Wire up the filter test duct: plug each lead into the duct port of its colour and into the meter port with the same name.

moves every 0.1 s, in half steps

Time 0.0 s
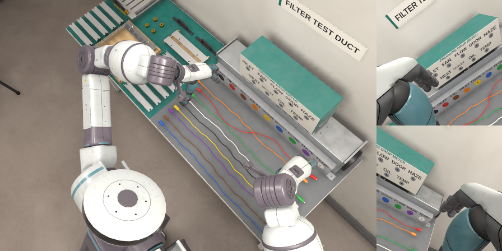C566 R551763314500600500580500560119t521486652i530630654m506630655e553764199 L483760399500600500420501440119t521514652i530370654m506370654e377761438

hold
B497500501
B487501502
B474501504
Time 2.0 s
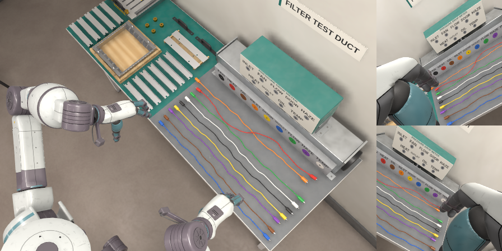C566 R494764287500600500576500566119t521486652i530630654m506630655e503764172 L419761366500600500424500434119t521514652i530370654m506370654e309761397

hold
hold
hold
hold
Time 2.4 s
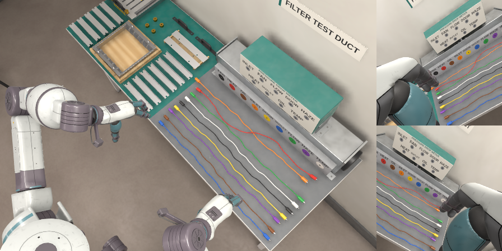C566 R493763286500600500576500566119t521486652i530630654m506630655e503764172 L418760366500600500425501434119t521514652i530370654m506370654e309761397

hold
Li499500500m500508500
Li496500500m500532494
Li493500499m501561471
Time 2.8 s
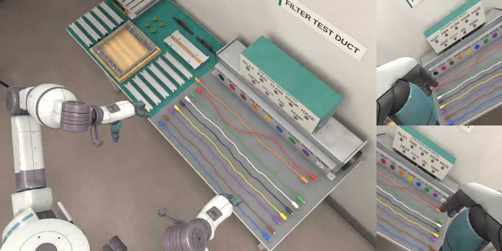C566 R493763286500600500576500566119t521486652i530630654m506630655e503764172 L418760366500600500425501434111t521514652i527371653m506394651e309761397

Li493500499m502562446
Lm502537453
hold
Lm501503491
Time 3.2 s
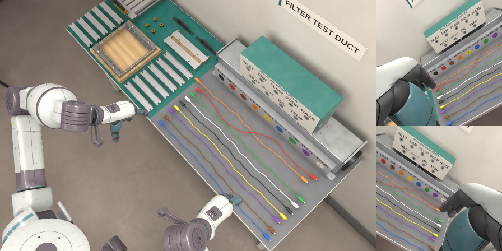C566 R493764286500600500576500566119t521486652i530630654m506630655e503764172 L418760366500600500425501434086t522514652i521371653m508445599e309761397

Lm501501493
hold
hold
Rm500499500
Ri497500500m500482500
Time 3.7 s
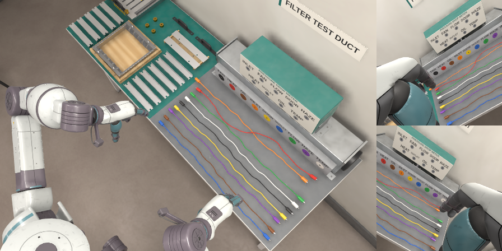C566 R493763286500600500576500566119t521486652i530630654m506630655e503764172 L418760366500600500425501434085t522514652i521371653m509446593e309761397

Ri494500500m500450485
Ri493500499m502434457
Ri495500499m503449443
Rm503477457
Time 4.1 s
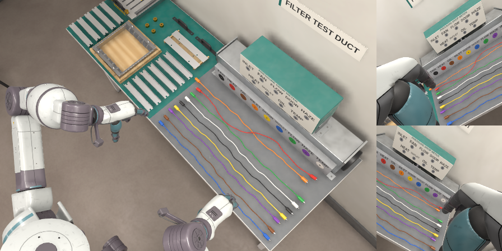C566 R493763286500600500576500566088t521486652i523629653m508560613e503764172 L418760366500600500425501434085t522514652i521371653m509446593e309761397

Rm501494481
Rm500499494
hold
hold
hold
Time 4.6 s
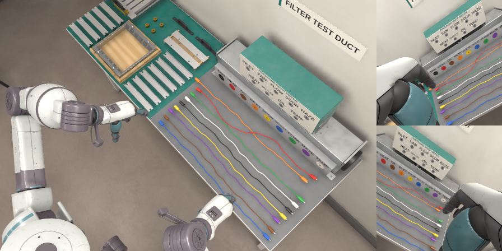C566 R493763286500600500576500566085t521486652i522629653m508555593e503764172 L418760366500600500425501434085t522514652i521371653m509446593e309761397

Le512512505
Le526528511
Le533534513
Le533536513
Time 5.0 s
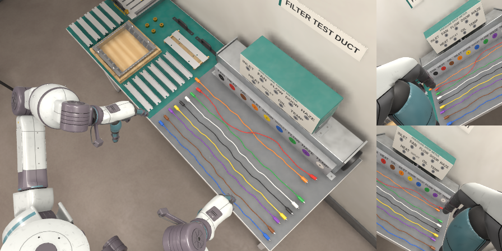C566 R493763286500600500576500566085t521486652i522629653m508555593e503764172 L418760366501600500424501434085t522514652i521371653m509446593e313766399

L500500500e536538513
Le545538511
Le543536509
Le539534508
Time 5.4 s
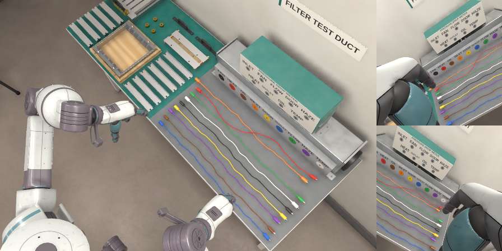C566 R493764286500600500576500566085t521486652i522629653m508555593e503764172 L418760366501600500425501434085t522514652i521371653m509446593e321774401

Le529526506
hold
hold
hold
